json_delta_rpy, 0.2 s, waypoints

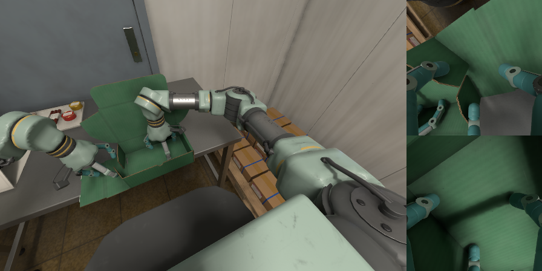R 514 -42 17, 0 1 -100, -52 85 1, 103, tips 0 -60 147, 52 30 146, -51 29 146. L 478 167 59, 5 -27 -96, -1 96 -27, 75, tips 0 45 147, 41 -22 147, -39 -23 146. Base. Camera 93 -32 527, 61 -28 -74, -42 -91 0

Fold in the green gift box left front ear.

{"right": {"position": {"x": -0.2, "y": -0.9, "z": -13.5}, "rotation": {"roll": -0.8, "pitch": -0.5, "yaw": -0.4}, "grip": 0.74, "thumb": {"thumb_x": 0.0, "thumb_y": -0.5, "thumb_z": 0.3}, "index": {"index_x": -7.0, "index_y": -0.1, "index_z": 1.0}, "middle": {"middle_x": -7.0, "middle_y": 4.0, "middle_z": 0.0}}, "left": {"position": {"x": 5.0, "y": -42.0, "z": -1.5}, "rotation": {"roll": 1.7, "pitch": 2.6, "yaw": 0.5}, "grip": 0.52, "thumb": {"thumb_x": 0.0, "thumb_y": -0.7, "thumb_z": -0.1}, "index": {"index_x": -3.8, "index_y": -0.4, "index_z": 0.0}, "middle": {"middle_x": -0.1, "middle_y": -0.5, "middle_z": 0.0}}}
